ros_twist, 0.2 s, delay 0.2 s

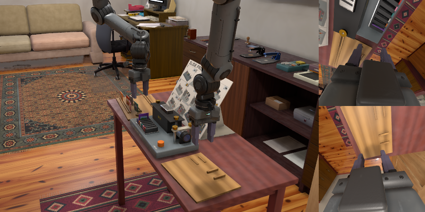R 129 -421 172, 0 0 -100, 99 -17 0, 50. L 163 89 170, 0 0 -100, -99 -10 0, 56. Base. Camera -540 -1175 718, 50 77 -39, 84 -54 1

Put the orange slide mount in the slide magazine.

right_twist: {linear: {x: 0.000, y: 0.000, z: 0.000}, angular: {x: 0.00, y: 0.00, z: 0.00}}
right_gripper: {position: 0.050}
left_twist: {linear: {x: 0.037, y: 0.195, z: -0.018}, angular: {x: 0.00, y: -0.01, z: 0.69}}
left_gripper: {position: 0.056}
cmd_vel: {linear: {x: 0.000, y: 0.000}, angular: {z: 0.00}}
